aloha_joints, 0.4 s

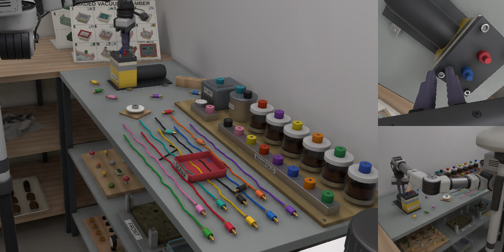R joints -70 95 85 83 85 96 32, 753 269 141, 0 0 -100, -73 -69 0, 16. Torso joints 659. Base. Camera -174 -1436 680, 54 73 -41, 82 -58 5
[-1.217, 1.663, 1.479, 1.457, 1.487, 1.671, 0.564, 0.14, 0.659, 0.000, 0.000, 0.000]

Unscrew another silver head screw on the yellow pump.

[-1.214, 1.652, 1.463, 1.457, 1.500, 1.688, 1.446, 0.14, 0.657, 0.000, 0.000, 0.000]
